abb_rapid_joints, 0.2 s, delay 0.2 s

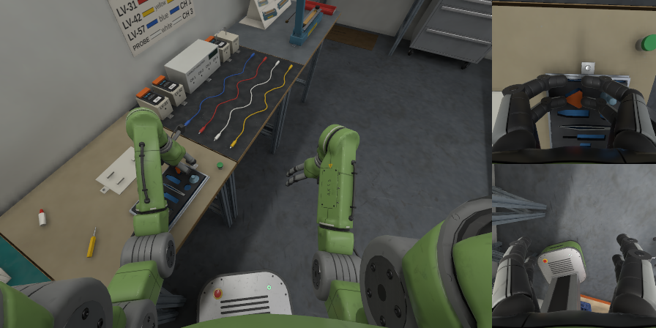R joints 13 -29 63 81 126 143 -144, 431 -267 -3, 9 2 -100, -25 -97 -4, 126, tips 18 -74 147, 18 74 147, -18 74 147, -18 -74 147. L joints 1 -4 45 80 66 -146 116, 529 176 31, 17 -11 -98, -57 -82 0, 18, tips 18 17 130, 18 -17 131, -18 -18 131, -18 19 131. Torso joints 632. Base. Camera 102 -7 666, 54 -6 -84, -10 -99 0
T_ROB_R: MoveAbsJ [12.8,-28.5,62.6,81.0,126.2,142.8,-143.5], vmax, fine, tool0;
T_ROB_R: g_MoveTo 126.1;
T_ROB_R: Set_thumb [18.4,-73.8,146.7];
T_ROB_R: Set_index [18.4,73.6,146.7];
T_ROB_R: Set_middle [-18.4,73.6,146.7];
T_ROB_R: Set_ring [-18.4,-73.6,146.7];
T_ROB_L: MoveAbsJ [0.9,-3.9,45.2,80.3,65.7,-146.1,115.9], vmax, fine, tool0;
T_ROB_L: g_MoveTo 17.8;
T_ROB_L: Set_thumb [18.4,17.0,130.5];
T_ROB_L: Set_index [18.4,-16.8,130.5];
T_ROB_L: Set_middle [-18.4,-18.5,131.1];
T_ROB_L: Set_ring [-18.4,18.6,131.3];
Set_torso [632.5];
Set_base [0.0,0.0,0.0];

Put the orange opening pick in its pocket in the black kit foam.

T_ROB_L: MoveAbsJ [1.0,-3.8,44.7,80.5,65.3,-145.5,115.4], vmax, fine, tool0;
T_ROB_L: g_MoveTo 17.4;
T_ROB_L: Set_thumb [18.4,16.9,130.5];
T_ROB_L: Set_index [18.4,-17.0,130.3];
T_ROB_L: Set_middle [-18.4,-11.5,128.1];
T_ROB_L: Set_ring [-18.4,11.6,128.3];
Set_base [-0.1,0.1,0.0];
